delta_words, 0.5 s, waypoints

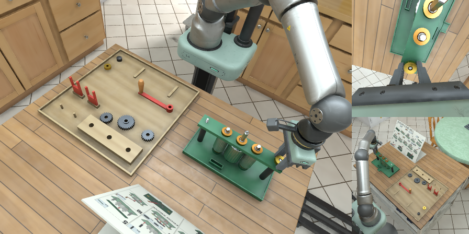R 357 575 286, 0 100 0, 16 0 99, 28. Base. Camera 718, 8 81 58, 99 -10 0

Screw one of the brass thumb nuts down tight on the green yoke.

R right 0 cw 1 open 12 B500500500
